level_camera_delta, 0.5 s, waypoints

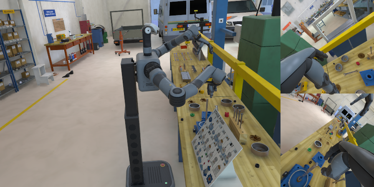R 469 614 1385, 0 99 10, 11 -10 99, 24, tips 17 27 124, 25 67 124, 6 67 125, -13 40 66. L 522 390 1758, 0 100 0, -100 0 -3, 96, tips 17 13 122, 29 -106 123, 6 -107 125, -18 -107 121. Base. Camera 933, -3 38 92, 100 7 0

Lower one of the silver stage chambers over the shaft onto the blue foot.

R512490499499500499501t499500500i500501500m500501500r500500500 L500500500 B500500500
